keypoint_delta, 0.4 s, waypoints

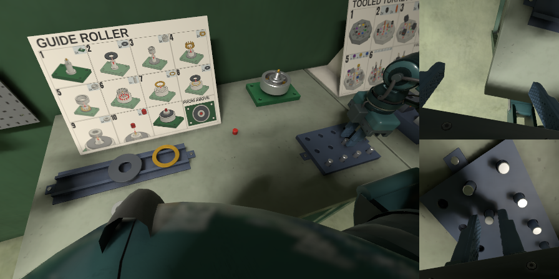R 390 425 342, 0 100 1, -2 1 -100, 24. L -417 319 79, 0 100 0, 96 0 29, 110. Base. Head -17 52. Camera 465, 0 78 62, 100 0 0

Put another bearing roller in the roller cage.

R500505500500500484501500515 L500500500 B500500500
